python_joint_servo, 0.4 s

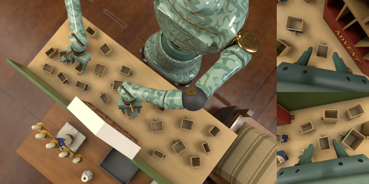R joints 106 64 -110 110 85 -66 67, 553 -325 86, 42 4 -91, 9 -100 0, 58. L joints 117 -3 -127 79 116 -82 145, 572 35 86, 30 28 -91, 67 -75 -1, 64. Torso joints 255. Base. Camera 569 84 1335, -8 -6 -100, -62 79 0
right.servo_j([1.842, 1.115, -1.918, 1.912, 1.489, -1.157, 1.171])
right.gripper.move(0.058)
left.servo_j([2.038, -0.053, -2.223, 1.373, 2.024, -1.425, 2.523])
left.gripper.move(0.064)
torso.move(0.255)
base.move(0.000, 0.000, 0.000)

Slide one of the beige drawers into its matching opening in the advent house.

right.servo_j([1.829, 1.110, -1.922, 1.916, 1.460, -1.161, 1.229])
left.servo_j([2.023, -0.066, -2.230, 1.356, 2.019, -1.419, 2.542])
